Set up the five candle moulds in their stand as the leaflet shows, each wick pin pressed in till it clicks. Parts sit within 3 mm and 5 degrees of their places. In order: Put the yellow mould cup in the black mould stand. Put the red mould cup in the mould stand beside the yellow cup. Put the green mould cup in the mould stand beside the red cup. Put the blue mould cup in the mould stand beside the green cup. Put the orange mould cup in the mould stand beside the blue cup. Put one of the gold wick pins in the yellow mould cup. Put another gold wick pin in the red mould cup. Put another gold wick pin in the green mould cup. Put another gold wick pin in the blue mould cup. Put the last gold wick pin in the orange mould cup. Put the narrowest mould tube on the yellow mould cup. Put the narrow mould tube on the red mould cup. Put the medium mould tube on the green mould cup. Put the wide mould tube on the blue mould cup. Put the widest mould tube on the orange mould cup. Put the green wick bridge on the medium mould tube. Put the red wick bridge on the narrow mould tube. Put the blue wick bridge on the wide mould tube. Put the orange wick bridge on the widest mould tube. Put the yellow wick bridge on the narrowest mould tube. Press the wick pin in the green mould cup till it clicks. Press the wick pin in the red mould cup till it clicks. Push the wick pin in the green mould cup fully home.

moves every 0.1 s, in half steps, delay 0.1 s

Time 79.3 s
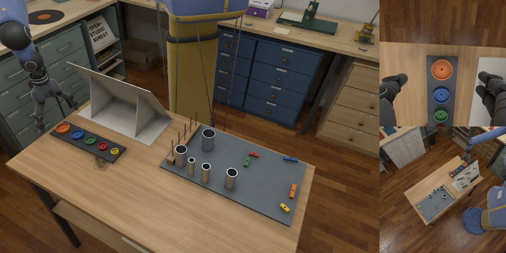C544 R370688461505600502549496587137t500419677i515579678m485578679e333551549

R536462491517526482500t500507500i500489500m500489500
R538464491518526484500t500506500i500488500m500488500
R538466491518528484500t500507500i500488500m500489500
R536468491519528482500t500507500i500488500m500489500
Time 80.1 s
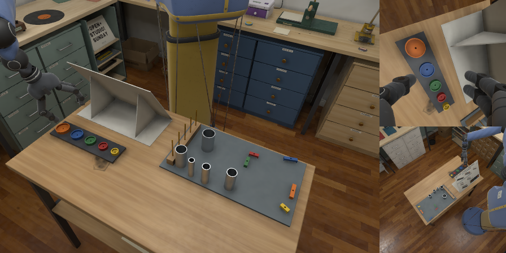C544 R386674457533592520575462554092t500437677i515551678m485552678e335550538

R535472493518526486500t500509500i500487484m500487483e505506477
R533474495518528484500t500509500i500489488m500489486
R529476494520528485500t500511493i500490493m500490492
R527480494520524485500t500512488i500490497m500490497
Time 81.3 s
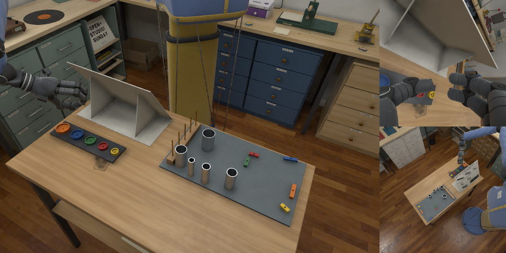C544 R405661450573562527568429479024t500473659i515519660m485519660e338551527

R526492487520526485500t500505500
R530496484522526485500t500501499i500498499m500498499
R535498481522524485500t500502500i500501500m500499500
R536500477520524485500i500501500m500501500
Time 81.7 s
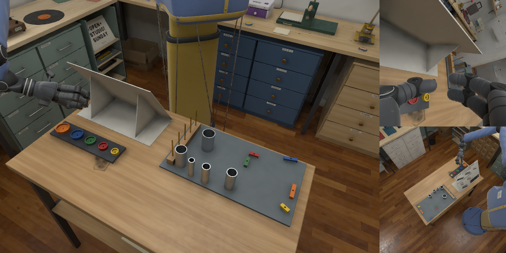C544 R411660446584549521553428455018t500478659i515519660m485519660e338551527

R536502477522526485500i500501500m500501500
R536500477522526485500
R536500477522526487500
R541504478524524487500
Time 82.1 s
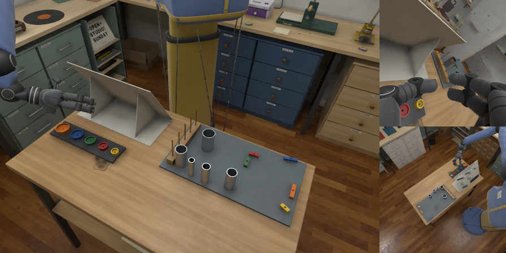C544 R419660440592536514536434434017t500480659i515519660m485519660e339552526

R556508477526522487500
R572510478526520487500
R586514478528518486500
R596518479530516486500e529532435
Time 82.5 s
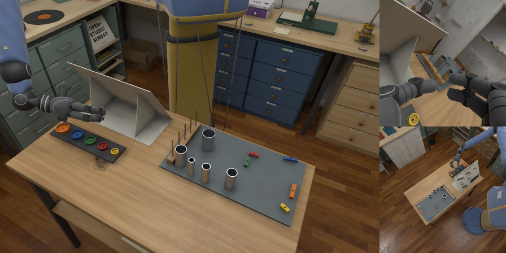C544 R431662434596526506520447418017t500480659i515519660m485519660e341553520

R600520480530516486500e533544434
R610528481534516485500
R612536481533516482500
R597540483530514484500
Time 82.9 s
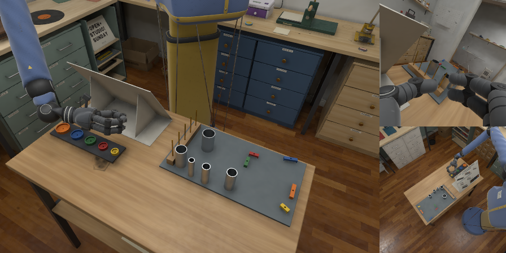C544 R452667429599516502507467406017t500480659i515519660m485519660e348560505

R588542488530514484500
R582546489529514484500
R576550492526512485500e550586461
R565546495519510491500e545572468
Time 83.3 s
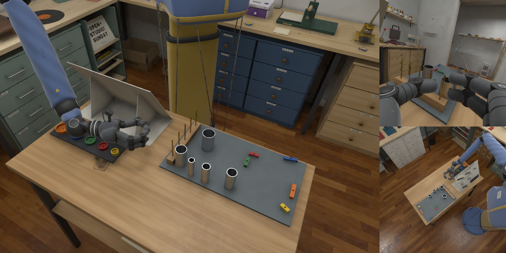C544 R472677425600504496496490401017t500480659i515519660m485519660e357577494

R549538497509506495500e535556479
R528524500502504498500e522538489
R514506502
hold
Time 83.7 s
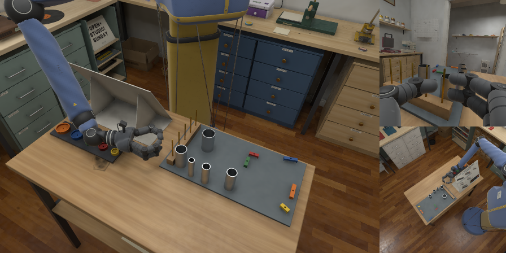C544 R482686424600500492492500400017t500480659i515519660m485519660e365588488

hold
R516498498
R531498496
R535496497
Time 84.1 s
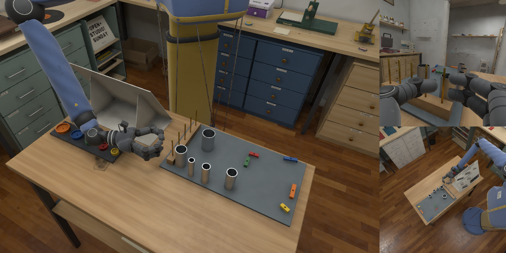C544 R484686424600500492492500400017t500480659i515519660m485519660e365588488

R533496498
R526496500
R520496501
hold
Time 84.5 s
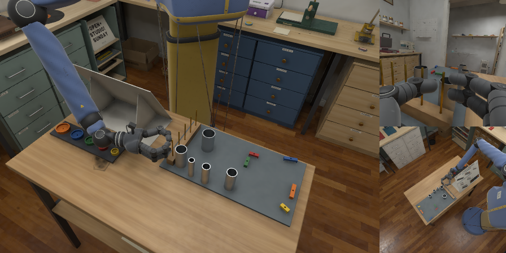C544 R490686423600500492492500400017t500480659i515519660m485519660e368590486

R504498503
hold
hold
Rt500504500i500496500m500496500
Rt500505500m500495500
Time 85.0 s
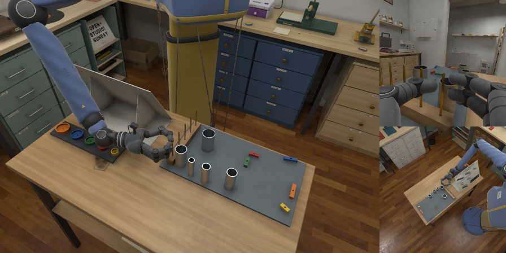C544 R492686422600500491491500400017t500480659i515519660m485519660e368590485

Ri500496500
Rt500504500i500495500m500495500
Rt500503500m500495500
Rt500503500i500495500m500495500
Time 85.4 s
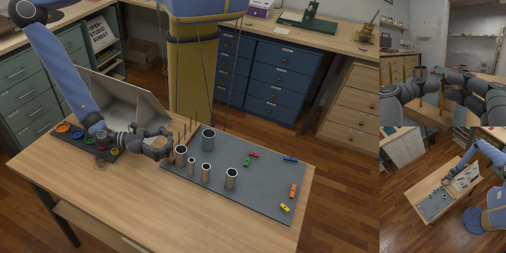C544 R492686422600500491491500400008t500485659i515515660m485514660e368590485

Rt500504500i500495500m500495500
Rt500504500i500495500m500496500
R502492502t500504500i500496500m500497500
R502478502t500502498i500499499m500498499
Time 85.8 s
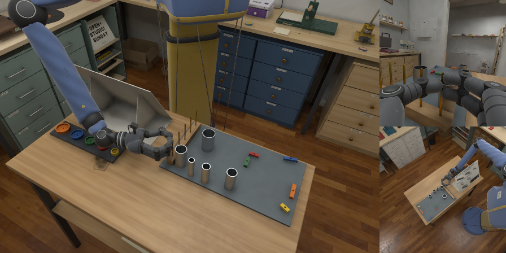C544 R492686422600500491491500400000t500489659i515509660m485509660e368590485

R499460504t500507494i500494496m500493496e490478503
R483446504500498500500t500512490i500490493m500489493e481464507
R467438502500494502500t500513490i500489493m500488492
R449432501500488502500t500515490i500489494m500487492
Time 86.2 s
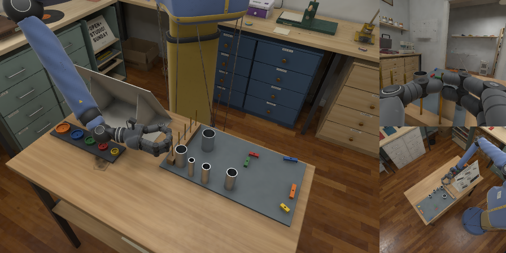C544 R490679422600500492492500400000t500489659i515509659m485508660e365584486

R440426498499484504500
R434428495499480504500
R428430494499476504500i500488493
R420444493499474506500
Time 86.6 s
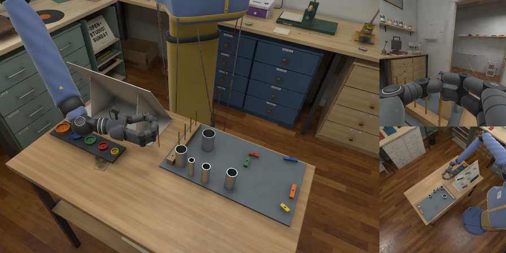C544 R477664422600502502502499400000t500489659i515509660m485508660e357572493

R414460492501474506500
R410476494502474502500e498502502
R406490497500476500500e497516504
R417502505
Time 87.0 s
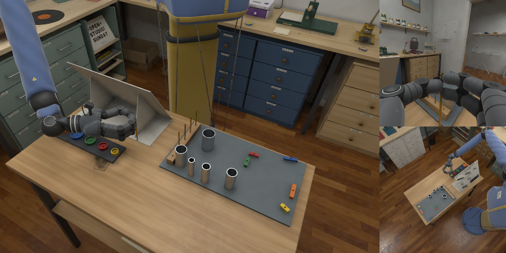C544 R458656421598506520520500402000t500489659i515509660m485508660e354565496

R430510508499494496500
R442516512499498496500
R458520514500502498500
R474522515500506498500
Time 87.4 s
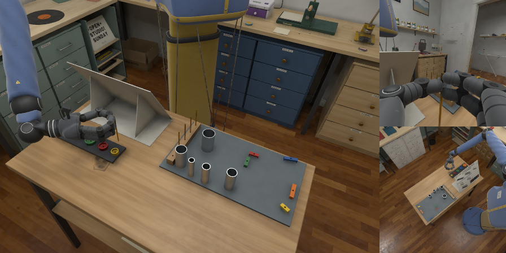C544 R441659422596504526526499403000t500489659i515509660m485508660e352569499

R480522513501508496500
R480522513501508496500
R478524515500508498500
R480530515500508498500
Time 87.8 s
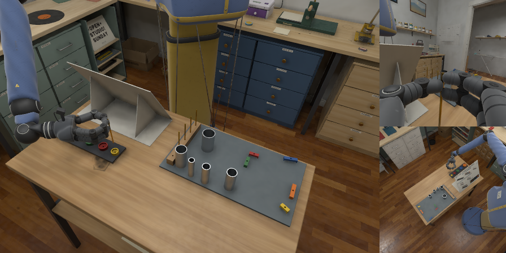C544 R435664424598501521521499402000t500489659i515509660m485508660e351575505

R484536516500510498500
R488540516502510498500
R490540513502508498500
R497542508500504500500
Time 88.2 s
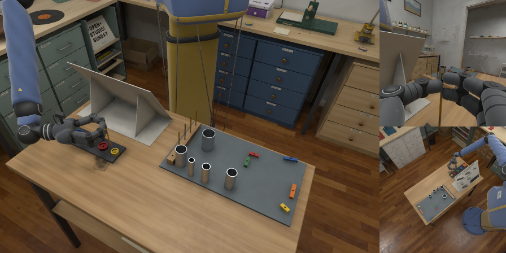C544 R430672427599500514514500401000t500489659i515509660m485508660e350582510

R501534504
R504514503
hold
hold
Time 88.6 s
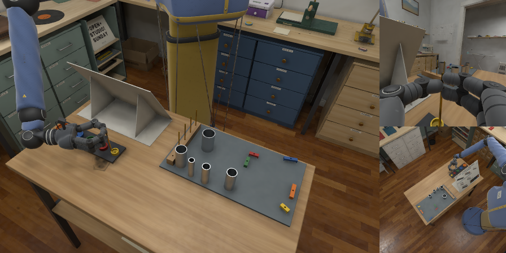C544 R429680427599500512512500401000t500489659i515509660m485508660e351588510

R502496502
hold
R511502508
R518506513
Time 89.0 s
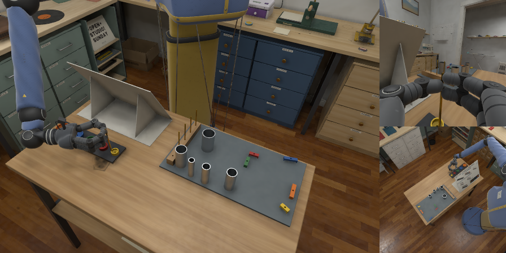C544 R429680428599500512512500401000t500489659i515509660m485508660e351587510

R515508510
R507508505
R504504503
hold
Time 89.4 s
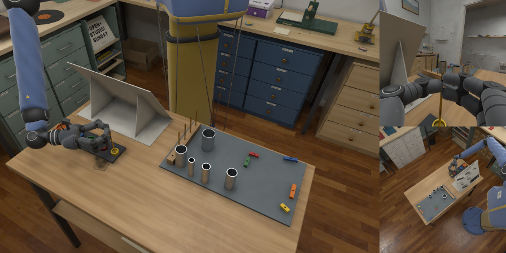C544 R432682429599500513513500401000t500489659i515509660m485508660e352588510

hold
hold
R504498503
R504500503
R504502503
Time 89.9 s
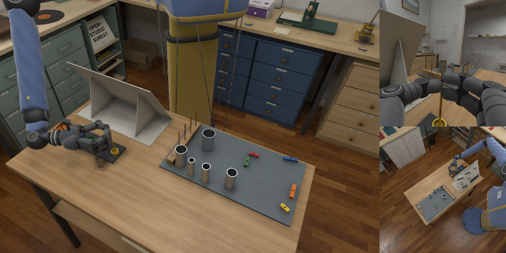C544 R432683429599500513513500401000t500489659i515509660m485508660e352588510

R502504502
R502506502
R502506502
hold
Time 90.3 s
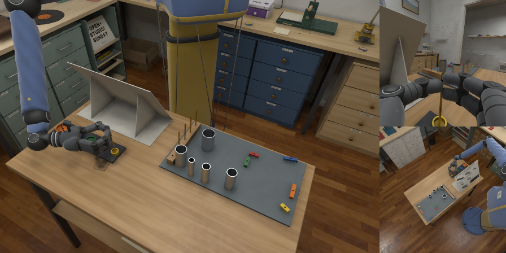C544 R432685429599500513513500401000t500489659i515509660m485508660e353590509

R502498502t500514491
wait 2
R502502502
R502506502
R502508502
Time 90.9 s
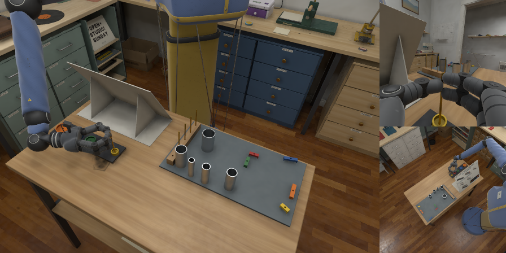C544 R432686429599500513513500401000t500489659i515509660m485508660e353591509

R501510504
hold
R502510502
hold
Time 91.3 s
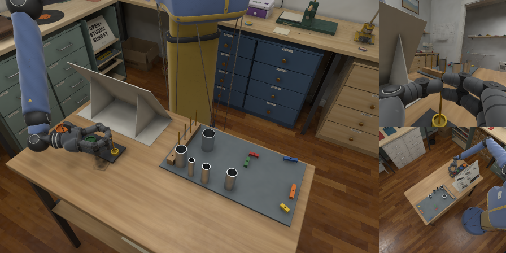C544 R432686429599500513513500401000t500489659i515509660m485508660e353591509

R501508504500502500500
R501502504
R501496504500500500500
R503490505
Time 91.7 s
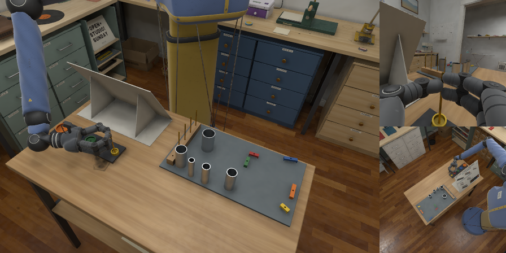C544 R432686429599500512512500401000t500489659i515509660m485508660e353592509

R503488505
R501488504
hold
hold
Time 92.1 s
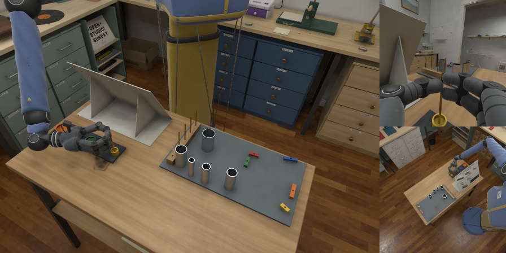C544 R432685429599500512512500401000t500489659i515508660m485508660e352590510

hold
hold
R504502503t500510493i500492495m500491495
R504506503t500503498i500497499m500497499
R502504502t500499500i500501500m500501500
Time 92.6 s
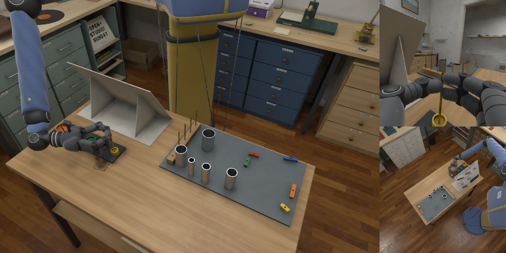C544 R432685429599500512512500401000t500489659i515508660m485508660e353590510

R498498502t500497500i500503500m500503500
R482496500t500496500i500504500m500504500
R468490498t500493500i500507500m500508500
R471460502498500500500t500493500i500508500m500509500
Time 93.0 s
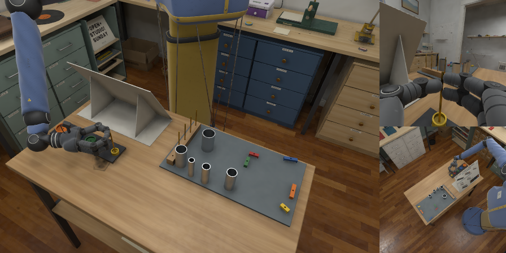C544 R430686429599500512512500401001t500487659i515511660m485510660e353591510

R481430507496502497500i500507500
R490414513494504497500
R495414520493506495500
R499418522491508495500e476474539
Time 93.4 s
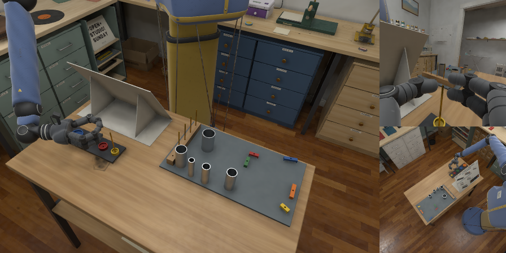C544 R425674430599499510510497401016t500480659i515518660m485519660e347583516

R501418524491512495500e475464533
R505420525490516497500e480450526
R516420530492518499500
R525414538492522501500
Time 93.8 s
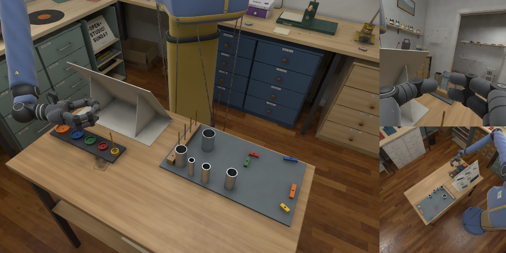C544 R424656434600498501501490400017t500480659i515519660m485519660e341568523

R534414543491522505500
R544414548491522507500
R553422552493522507500
R558430559493520505500
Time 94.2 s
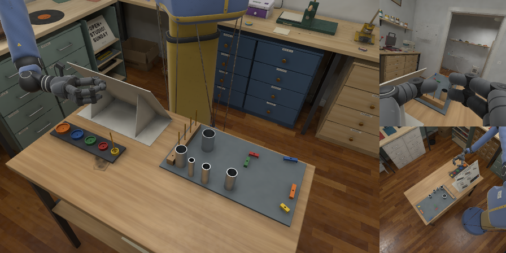C544 R431638443599502484485484403017t500480659i515519660m485519660e339538524

R565442568494522503500
R570460574494524499500
R574480581493526495500
R574496581491528491500
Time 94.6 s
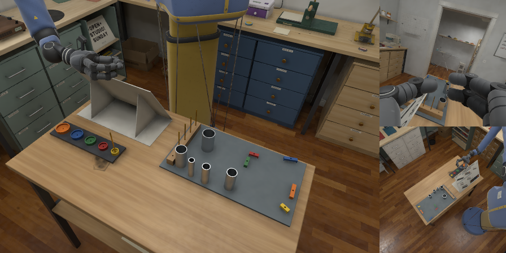C544 R446626456594505467468479408017t500480659i515519660m485519660e343516523

R572512577491528489500
R565528568492526487500
R562538559492524487500
R558542548493522489500
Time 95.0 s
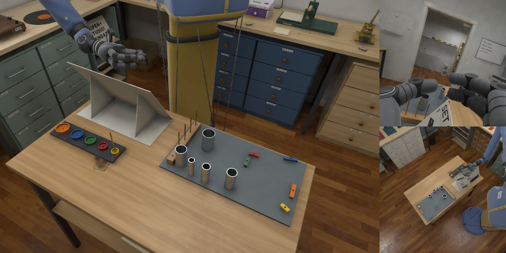C544 R461628472584495447447476418017t500480659i515519660m485519660e339533525

R555546542497520490500
R554548536499520490500
R551548527501522490500
R550550521503522492500
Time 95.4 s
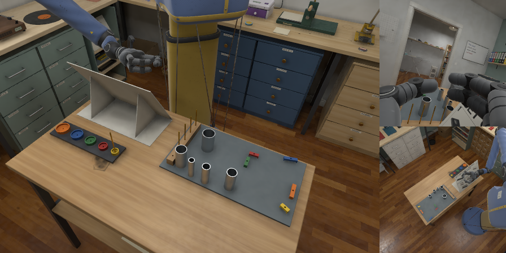C544 R473638480573487433432479430017t500480659i515519660m485519660e338567531

R550552515503522492500
R552550507505522493500e533632551
R554552501509524495500e543630552
R557552500511524495500
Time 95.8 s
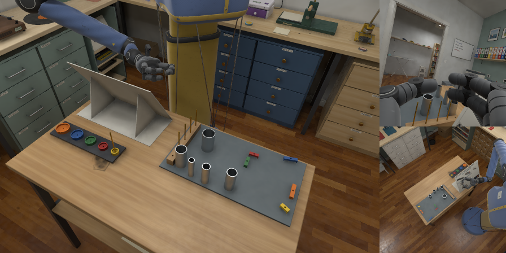C544 R483650483560484421420486442017t500480659i515519660m485519660e345600541

R559552494513524496500
R562556488515524496500
R566562487515522496500
R569568485515520496500
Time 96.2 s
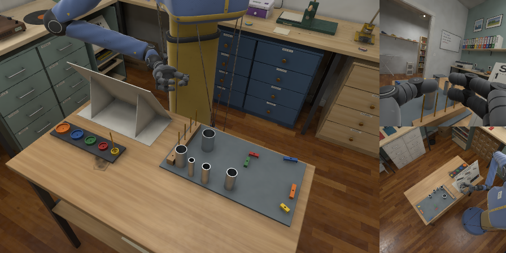C544 R496663481544490411410493457017t500480659i515519660m485519660e360630552

R562572486514518498500e583596558
R554574487514514500500e577580585
R536562489510508499500e553550568
R518544486506504499500
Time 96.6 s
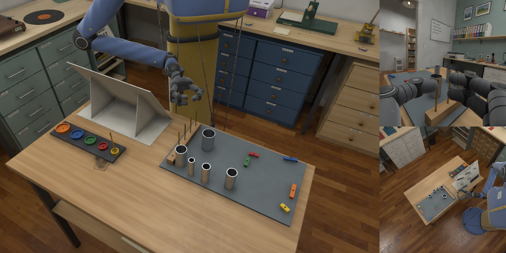C544 R509679477531497405405499469017t500480659i515519660m485519660e380653567

R508524489
hold
hold
hold
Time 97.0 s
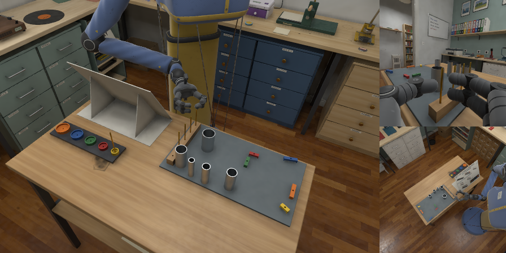C544 R512686475529500404404501471017t500480659i515519660m485519660e385657570

R508496489
R513498476
R514498472
R512498475
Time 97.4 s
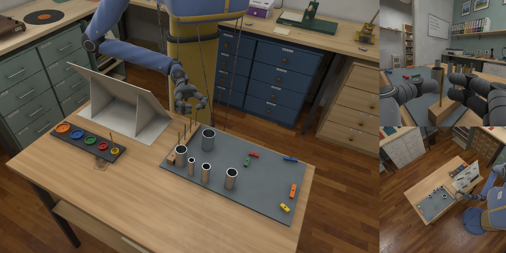C544 R513686472529500404404501471017t500480659i515519660m485519660e386658568

R509498481
R506498485
R503496492
hold
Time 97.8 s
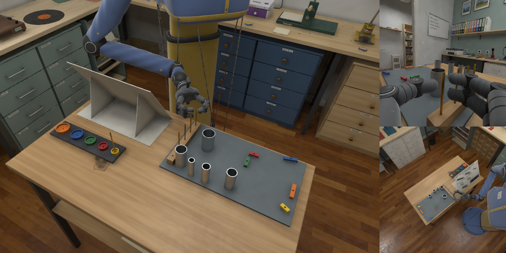C544 R515686467529500404404501471017t500480659i515519660m485519660e388659566

R502498502
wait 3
Rt500507500i500495500m500494500
hold
Ri500495500
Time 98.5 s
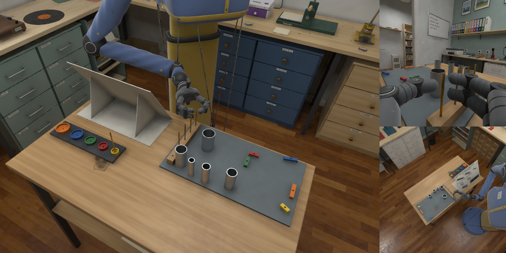C544 R515686466529500404404501471015t500481659i515519660m485518660e388659565

Rt500504500i500495500m500494500
Rt500503500i500495500m500494500
Rt500503500i500495500m500494500
Rt500504500i500495500
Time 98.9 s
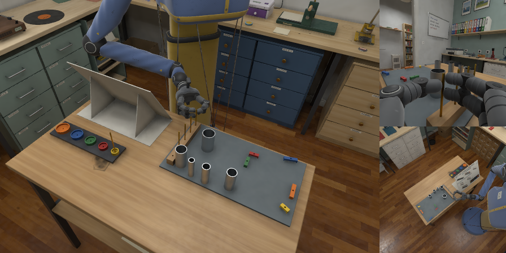C544 R515686466529500404404501471001t500488659i515512660m485511661e388659566

Rt500504497i500496498m500496498
Rt500509493i500493495m500492494
Rt500514489i500489493m500488492
R502488502i500490493
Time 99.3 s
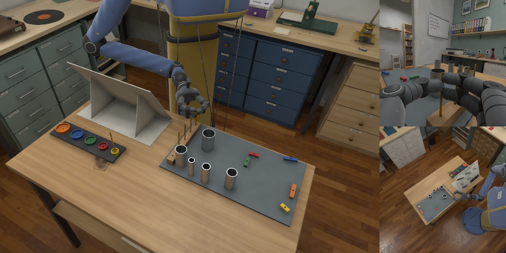C544 R515686466529500404404500471000t500489659i515509660m485509661e388659566

R502468502t500515489i500488493m500487492
R502446502e484486488
R500428502498498500500
R496414497496496499500
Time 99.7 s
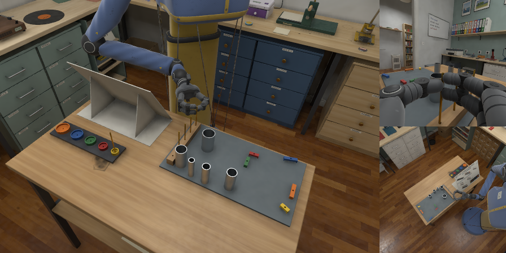C544 R515680466529500404404500471000t500489659i515509660m485509660e386658564

R489404494490490501500
R484402488486484500500e429432446
R478406481482476500500e413406427
R474410470481472503500e402386436
